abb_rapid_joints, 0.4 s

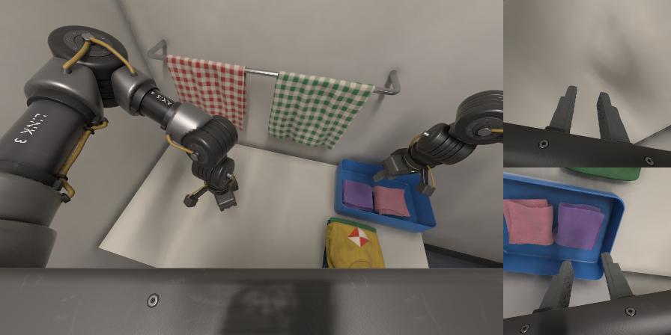R joints 105 67 -120 122 -67 -12 134, 435 -433 238, 18 -1 -98, -12 99 -3, 37. L joints 95 6 -115 127 -69 -13 141, 368 82 206, 7 -1 -100, 91 40 6, 28. Torso joints 854. Base. Head 0 56. Camera 121 -1 758, 56 0 -83, 0 -100 0
T_ROB_R: MoveAbsJ [105.0,67.4,-119.9,121.5,-67.2,-11.7,134.2], vmax, fine, tool0;
T_ROB_R: g_MoveTo 36.7;
T_ROB_L: MoveAbsJ [95.5,6.4,-114.5,127.0,-68.8,-13.5,141.3], vmax, fine, tool0;
T_ROB_L: g_MoveTo 27.5;
Set_torso [854.4];
Set_base [0.0,0.0,0.0];
Set_head [0.0,56.0];

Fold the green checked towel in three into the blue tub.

T_ROB_R: MoveAbsJ [111.5,65.4,-116.6,129.1,-74.9,-9.1,132.4], vmax, fine, tool0;
T_ROB_R: g_MoveTo 39.7;
T_ROB_L: MoveAbsJ [103.5,6.0,-108.8,124.3,-70.0,-5.9,131.1], vmax, fine, tool0;
T_ROB_L: g_MoveTo 31.5;
Set_base [0.3,0.0,0.0];
